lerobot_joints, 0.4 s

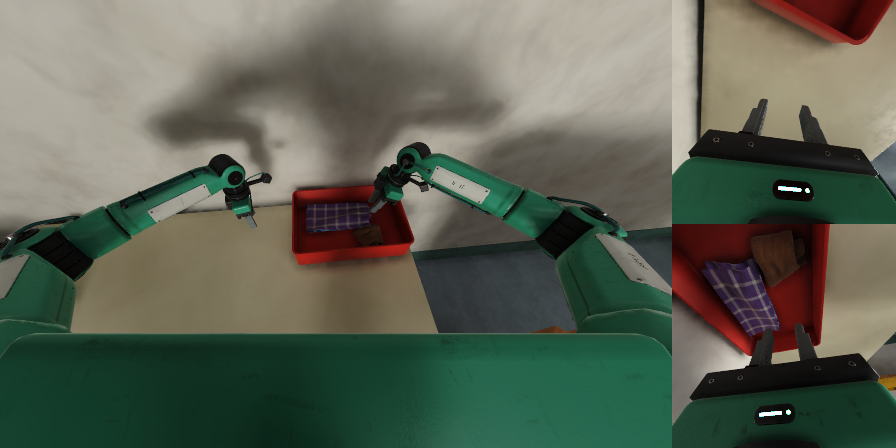R joints 61 36 -72 89 -97 72 133, 625 -124 230, -1 40 -92, -100 -5 -1, 32. L joints 56 47 -70 94 68 -85 -29, 593 286 195, 0 -2 -100, -95 -30 1, 48. Torso joints 836. Base. Head 0 54. Camera 129 1 816, 58 0 -82, 0 -100 0
{"right_j1.pos": 60.7, "right_j2.pos": 36.5, "right_j3.pos": -72.0, "right_j4.pos": 88.5, "right_j5.pos": -96.6, "right_j6.pos": 71.7, "right_j7.pos": 132.9, "right_grip.pos": 29, "left_j1.pos": 55.8, "left_j2.pos": 47.2, "left_j3.pos": -69.9, "left_j4.pos": 94.2, "left_j5.pos": 67.9, "left_j6.pos": -85.0, "left_j7.pos": -28.6, "left_grip.pos": 44, "t1.pos": 835.8, "forward.pos": 0.0, "left.pos": 0.0, "turn_left.pos": 0.0, "pan.pos": 0.0, "tilt.pos": 54.5}

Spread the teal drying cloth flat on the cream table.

{"right_j1.pos": 58.0, "right_j2.pos": 39.2, "right_j3.pos": -69.3, "right_j4.pos": 90.8, "right_j5.pos": -93.1, "right_j6.pos": 68.4, "right_j7.pos": 132.2, "right_grip.pos": 29, "left_j1.pos": 54.2, "left_j2.pos": 54.1, "left_j3.pos": -67.5, "left_j4.pos": 89.5, "left_j5.pos": 70.2, "left_j6.pos": -82.3, "left_j7.pos": -36.9, "left_grip.pos": 44, "t1.pos": 835.8, "forward.pos": 0.0, "left.pos": -0.1, "turn_left.pos": 0.0, "pan.pos": -0.1, "tilt.pos": 54.5}
